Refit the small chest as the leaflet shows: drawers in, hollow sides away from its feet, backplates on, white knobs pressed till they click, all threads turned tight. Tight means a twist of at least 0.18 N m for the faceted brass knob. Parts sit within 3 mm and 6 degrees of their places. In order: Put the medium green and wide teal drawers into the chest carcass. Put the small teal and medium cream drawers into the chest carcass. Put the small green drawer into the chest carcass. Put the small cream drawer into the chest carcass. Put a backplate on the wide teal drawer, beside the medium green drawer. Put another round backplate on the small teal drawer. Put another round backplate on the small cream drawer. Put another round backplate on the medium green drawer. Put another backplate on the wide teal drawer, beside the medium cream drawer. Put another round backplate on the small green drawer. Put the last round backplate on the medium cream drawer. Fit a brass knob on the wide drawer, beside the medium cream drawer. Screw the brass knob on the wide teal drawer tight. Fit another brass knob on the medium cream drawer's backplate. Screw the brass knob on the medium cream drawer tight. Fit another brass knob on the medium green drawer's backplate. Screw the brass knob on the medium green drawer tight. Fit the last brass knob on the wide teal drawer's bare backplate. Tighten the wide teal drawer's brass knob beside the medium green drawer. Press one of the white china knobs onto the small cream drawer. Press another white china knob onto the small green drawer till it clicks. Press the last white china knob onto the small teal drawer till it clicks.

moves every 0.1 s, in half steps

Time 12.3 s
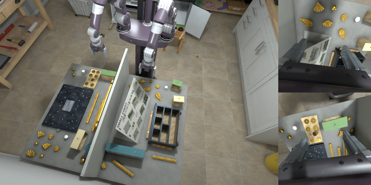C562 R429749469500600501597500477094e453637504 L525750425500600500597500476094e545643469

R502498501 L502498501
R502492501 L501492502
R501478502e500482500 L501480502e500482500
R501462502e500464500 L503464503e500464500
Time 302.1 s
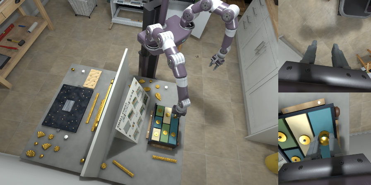C562 R581789355499600501595501468026e562683402 L678783471500600500447500585041e657661489

R500498503500608497500
R500498503500610497500
R500498503500608497500
R500498503500608497500
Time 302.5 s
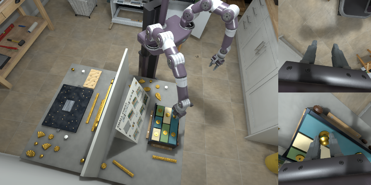C562 R581789355500600501545501411026e562683402 L678783471500600500447500585041e657661489

R500498503498610499500
R500498503500608500500
R500498503498608499500
R500498503498608499500
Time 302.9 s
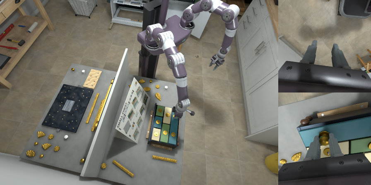C562 R581789355500600500468500405026e562683402 L678783471500600500447500585041e657661489

R500498503500610497500
R500498503500610497500
R500498503500586500500
R500498503500542500500
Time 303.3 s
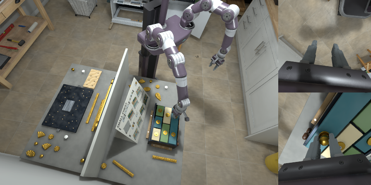C562 R581789355500600500416500446026e562683402 L678783471500600500447500585041e657661489

hold
hold
R499498502500500500510
hold
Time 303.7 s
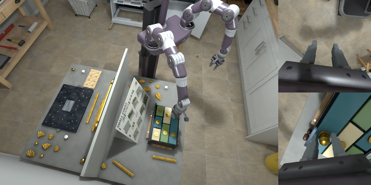C562 R581789355500600500415500447036e562683402 L678783471500600500447500585041e657661489

hold
hold
R499496502500492500500
R499496502500456500500
R500498503500418500500
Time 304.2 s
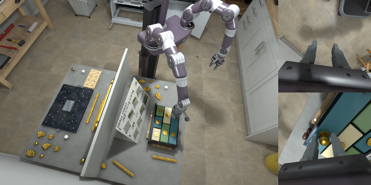C562 R581789355500600500423500437036e562683402 L678783471500600500447500585041e657661489

R500498503500398500500
R499498502500392500500
R499498502499392502500
R498498503499392502500
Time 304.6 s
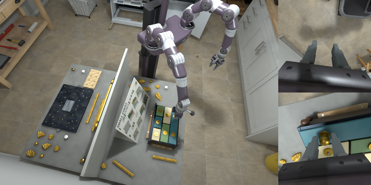C562 R581789355500600500488500401036e562683402 L678783471500600500447500585041e657661489

R499498502500392500500
R499498502500390500500
R499498502500390500500
R499498504499392502500
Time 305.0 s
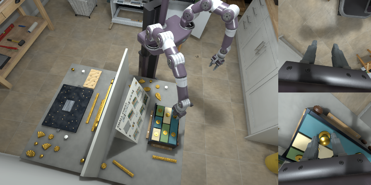C562 R581789355500600501562501422036e562684402 L678783471500600500447500585041e657661489

R499498502499394502500
R499496502500392500500
R499496502500390500500
R499498502500392500500
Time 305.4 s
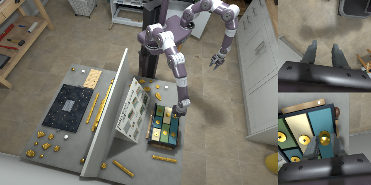C562 R581789355500600500599500488036e562683402 L678783471500600500447500585041e657661489

R500498503499392502500
R499498502499400502500
R498498503500436500500
R498498503500474500500
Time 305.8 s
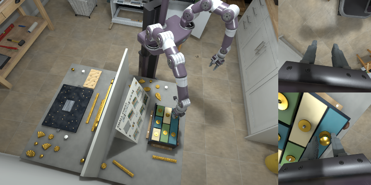C562 R581789355500600500586500551036e562683402 L678783471500600500447500585041e657661489

hold
hold
R500498503500502500464
hold
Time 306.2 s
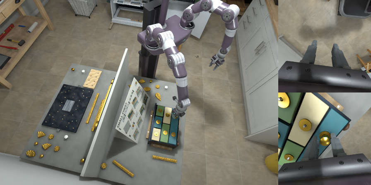C562 R581789355500600500585500553026e562683402 L678783471500600500447500585041e657661489

hold
R499498502
R499498502500502500500
R499498502500516500500
R499498502500536500500
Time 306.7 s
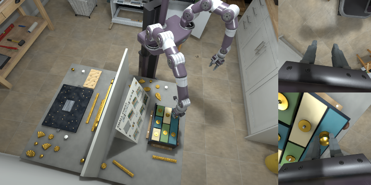C562 R581789355499600500589500546026e562683402 L678783471500600500447500585041e657661489

R499498502500564500500
R499498502500588500500
R499498502501600498500
R499498502501602498500
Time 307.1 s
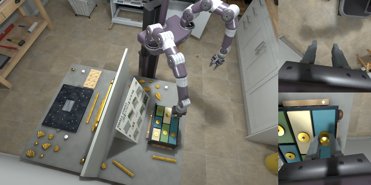C562 R581789355499600501599501485026e562684402 L678783471500600500447500585041e657661489

R499498502500602500500
R499498502498602499500
R499498502498602499500
R499498502500602497500
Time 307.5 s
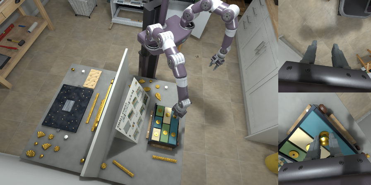C562 R581789355500600501563501422026e562684402 L678783471500600500447500585041e657661489

R500498503500602497500
R500498503500602500500
R499498502500602500500
R498498503498596499500
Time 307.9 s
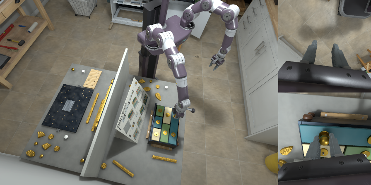C562 R581789355500600501495501400027e562684402 L678783471500600500447500585041e657661489

R498498503498564499500
R499498504500526500500
hold
hold
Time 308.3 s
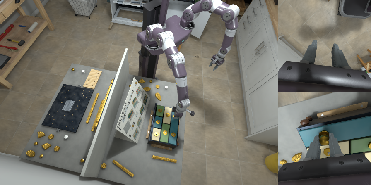C562 R581789355500600500476500403026e562683402 L678783471500600500447500585041e657661489

R500498503500500500516
hold
hold
hold
R499494502
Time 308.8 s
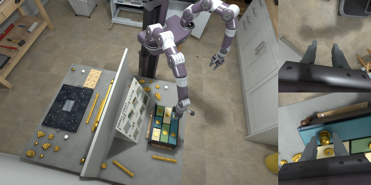C562 R581789355500600500477500403042e562683402 L678783471500600500447500585041e657661489

R498478503 L498498499
R500460507500494500500 L498496496
R504444521500476500500
R508436539500454500500
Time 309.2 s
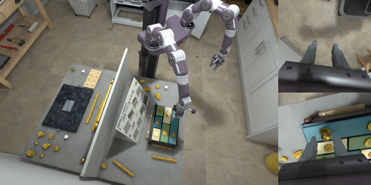C562 R581784356500600500480500402042e562676404 L678783470500600500447500585041e657661488

R512430554500438500500
R515428564502428501500
R515426566502424501500
R514426565502422501500
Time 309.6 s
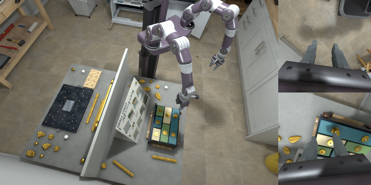C562 R584767368500600500532499405042e563659412 L678783470500600500447500585041e657661488

R506434559502424501500
R498444549502432501500
R496468529502458501500
R497488510
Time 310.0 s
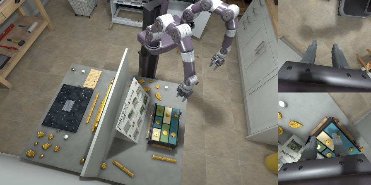C562 R585756378500600499570499428042e562648420 L678783470500600500447500585041e657661488

hold
hold
R499498502
L499498502
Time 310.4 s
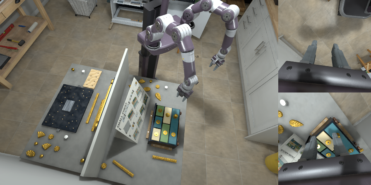C562 R585756377500600500570500429042e563648420 L678783470500600500447500585041e657661488

B496500499
B483499497
B468497494
B458496492
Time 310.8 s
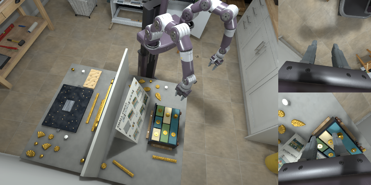C562 R581757381499600501570501428042e557647425 L674784473499600500448499585041e652661492

B460497492
B471498494
B485498497
B487495497
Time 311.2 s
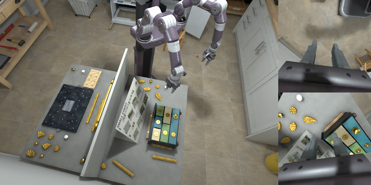C562 R566755394501600500568499427042e547648434 L662782483501600499449501586041e643662500

B477491495
B465487493
B463486493
B471489495
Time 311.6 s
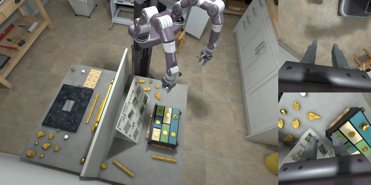C562 R556757397500600500567500426042e534647442 L652783486500600500451500587041e631661506

B484494498
B488493498
B482486497
B472478496
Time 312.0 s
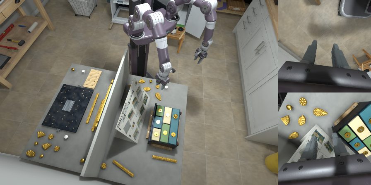C562 R549756401500600500567500426042e526648444 L646783489500600500451500587041e624662508

B469477496
B474481496
B486490497
B489492498
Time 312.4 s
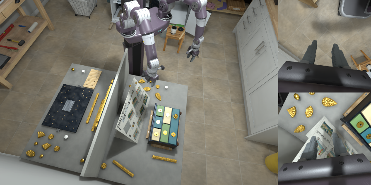C562 R529755407501600500566499425042e513647449 L628781493501600499452501588041e611661512

B482487498
B473479497
B471477496
B477482496
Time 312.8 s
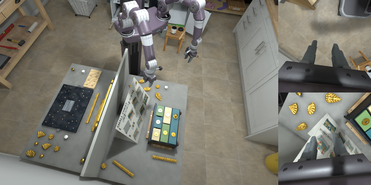C562 R523757408499600500565501424042e501647453 L621784494499600500453499588041e600661514

hold
hold
hold
hold
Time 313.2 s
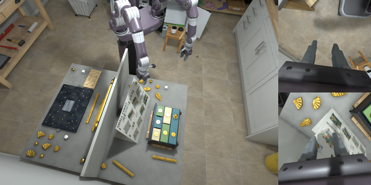C562 R517756410500600500565500424042e498648454 L616783495500600500453500588041e597662515

hold
hold
hold
hold
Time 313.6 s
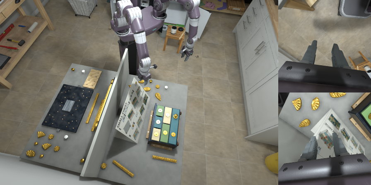C562 R516756410500600500565500424042e497647454 L616782496500600500453500588041e596661515

hold
hold
R497466501
R482428505
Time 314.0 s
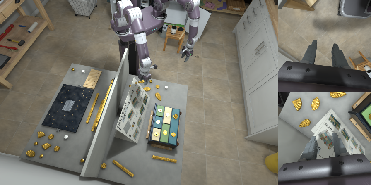C562 R517754410500600500565501424042e497646454 L617783495500600500453500588041e597661515

R464406512
R448404519500498500500
R431414522502496501500
R420426525502496501500
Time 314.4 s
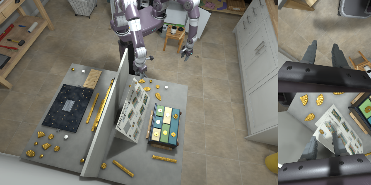C562 R507736413500600500566500425042e489634463 L616783496500600500453500588041e597661515

R407444531502496501500
R400458538502496501500
R394472543502494501500
R390482546501494503500 L498498503
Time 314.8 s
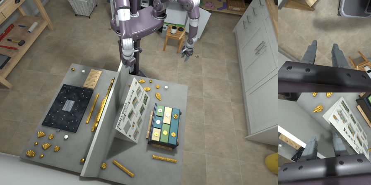C562 R487726419501600500568499427042e478625473 L616783495500600500453500588041e597661515

R390492546501494503500
R392498547501494503500
R394504546
R394510546501496503500
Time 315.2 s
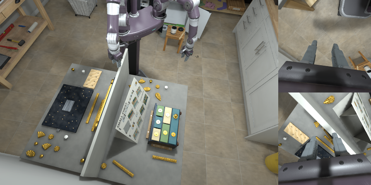C562 R465726428501600500571499430042e470622481 L616783495500600500453500588041e597661515

R392514547501494503500
R390518549501494503500
R393522548501494503500
R395524549502494504500
